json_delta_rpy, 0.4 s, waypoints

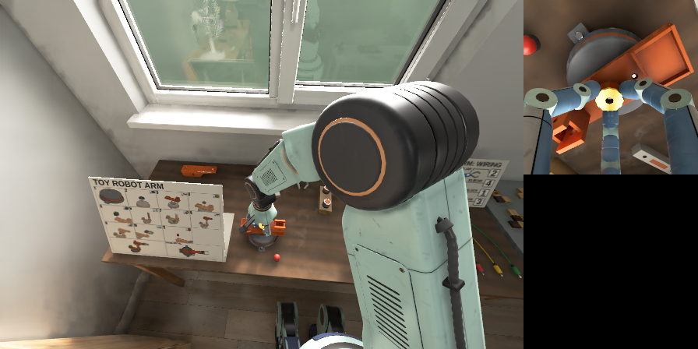R 343 230 65, -2 -1 -100, 92 40 -2, 23, tips 0 -21 146, 17 9 145, -17 9 146. Base. Camera 52 215 724, 62 4 -78, 6 -100 0

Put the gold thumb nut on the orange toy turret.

{"arm": {"position": {"x": -1.1, "y": 0.9, "z": 0.7}, "rotation": {"roll": 0.0, "pitch": 0.0, "yaw": -17.6}, "thumb": {"thumb_x": 0.0, "thumb_y": -0.9, "thumb_z": -0.1}, "index": {"index_x": 0.9, "index_y": 0.1, "index_z": 0.0}, "middle": {"middle_x": -1.3, "middle_y": 0.1, "middle_z": 0.1}}, "base": {"forward": -0.2, "left": 0.0, "turn_left": 0.0}}
